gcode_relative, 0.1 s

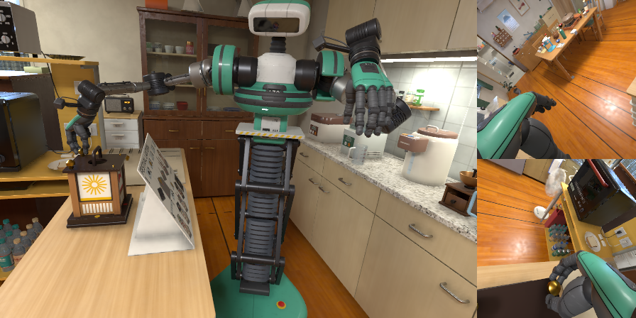R 291 -666 1063, 3 15 -99, -33 -93 -15, 22, tips 15 27 124, 24 64 125, 6 65 125, -10 43 56, -22 42 51. L 535 167 1268, 0 0 -100, -100 0 0, 96, tips 15 12 123, 21 -106 124, 4 -106 125, -13 -107 122, -28 -104 102. Base. Camera 1145 -35 1367, -95 -8 -32, -10 99 6

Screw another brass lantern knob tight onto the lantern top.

T1 G91 G1 X0.8 Y0.4 Z-0.1 A0.1 B0.1 C10.9 S25.4
T1 M100 (thumb) -0.1 -1.9 0.4
T1 M100 (index) 0.2 2.3 0.1
T1 M100 (middle) 0.0 1.1 0.1
